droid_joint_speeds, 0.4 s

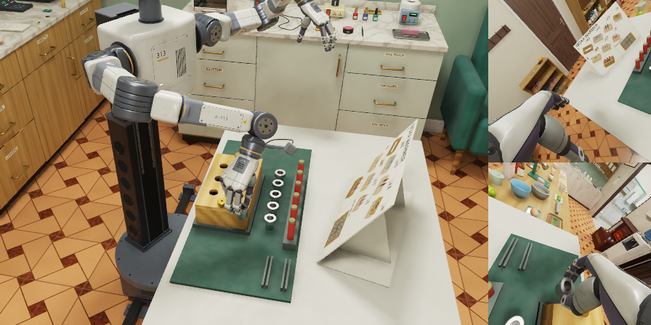R joints 103 26 -116 82 81 -100 139, 609 -233 992, 1 0 -100, 7 -100 0, 28, tips 15 26 124, 23 69 125, 6 68 125, -9 40 59, -21 40 53. L joints -2 82 43 122 87 -96 26, 403 425 1193, 0 0 -100, -100 0 0, 96, tips 15 12 123, 21 -106 124, 4 -106 125, -13 -107 122, -28 -104 102. Torso joints 718. Base. Camera 1189 -981 1810, -50 64 -58, 78 62 2

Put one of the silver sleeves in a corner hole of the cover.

[0.29, 0.30, 0.05, 1.02, -0.07, -0.06, 0.06, 0.86, 0.000, 0.000, 0.000, 0.000, 0.000, 0.000, 0.000, 0.000, 0.000, 0.000, 0.002, -0.003, -0.001, 0.003, -0.004, 0.00, 0.00, 0.00, 0.00, -0.01, 0.01, 0.00, 0.00, 0.000, 0.000, 0.000, 0.000, 0.000, 0.000, 0.000, 0.000, 0.000, 0.000, 0.000, 0.000, 0.000, 0.000, 0.000, 0.002, 0.000, 0.000, 0.000]
